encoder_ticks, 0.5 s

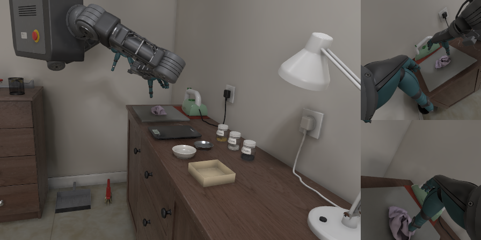R joints 48 51 -76 124 0 -69 80, 529 -141 944, 38 2 -93, 92 4 38, 96, tips 15 -12 123, 21 106 124, 4 106 125, -13 107 122. L joints 41 36 -43 128 47 -88 27, 454 71 1047, 0 -2 -100, -80 60 -1, 96, tips 15 12 123, 21 -106 124, 4 -106 125, -13 -107 122. Torso joints 387. Base. Camera -595 -1154 1189, 77 58 -26, 61 -79 7
2591,2632,1189,3455,2050,1260,2958,96,15,-12,123,21,106,124,4,106,125,-13,107,122,2520,2461,1562,3501,2580,1051,2354,96,15,12,123,21,-106,124,4,-106,125,-13,-107,122,387,0,0,2048

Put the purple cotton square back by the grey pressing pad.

2587,2710,1222,3612,2088,1178,2950,96,15,-12,123,21,106,124,4,106,125,-13,106,122,2520,2461,1561,3500,2580,1051,2353,96,15,12,123,21,-106,124,4,-106,125,-13,-107,122,387,0,0,2048
